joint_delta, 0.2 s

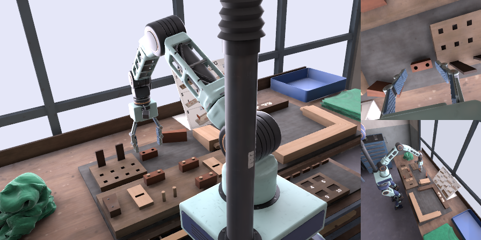R joints -5 51 -12 80 12 50 -4, 616 -24 74, 0 0 -100, 10 100 0, 90. Torso joints 376. Base. Camera -449 490 731, 76 -49 -43, -56 -82 -7

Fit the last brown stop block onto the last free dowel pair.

R500507501500501492500500 B500500500
